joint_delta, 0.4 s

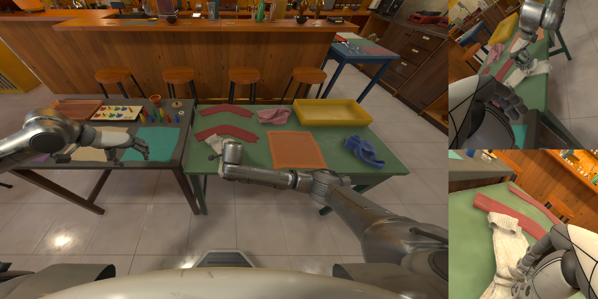R joints 42 26 -70 104 3 -81 80, 613 -9 837, 13 1 -99, 99 5 13, 3, tips 17 43 134, 25 62 135, 6 63 136, -12 57 131. L joints 6 83 -8 134 93 -57 -16, 461 343 1000, 0 0 -100, -50 87 0, 69, tips 12 -8 134, 25 -94 135, 7 -93 135, -11 -94 131. Torso joints 763. Base. Head 0 50. Camera 132 2 1457, 64 0 -77, 0 -100 0

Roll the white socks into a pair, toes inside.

R502500491484497516509497t501509497i499495498m499497498r500499500 L500500500500500500500501t500500500i500500500m500500500r500500500 B500500500
